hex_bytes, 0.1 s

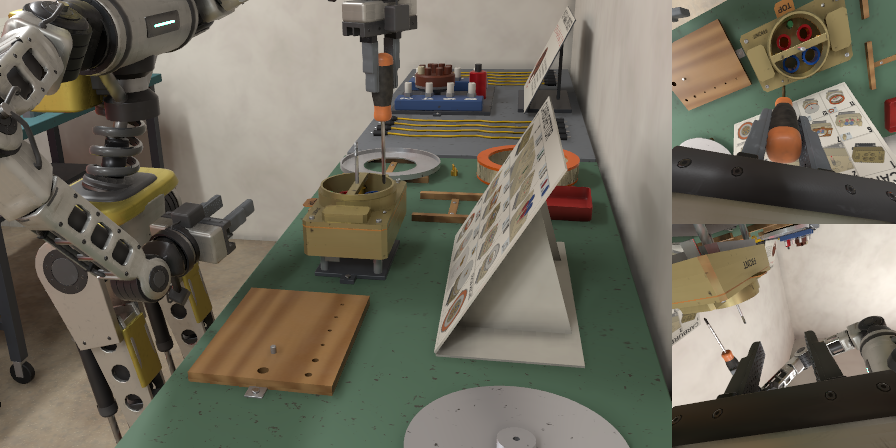R -173 378 1078, 47 -15 87, -88 1 47, 48. L 62 209 1141, 1 100 0, 74 -1 67, 29. Base. Camera 529, -1 36 93, 100 4 0

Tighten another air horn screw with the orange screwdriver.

8008008008008008008FD8468B98017FE7FC59DDF7800800800
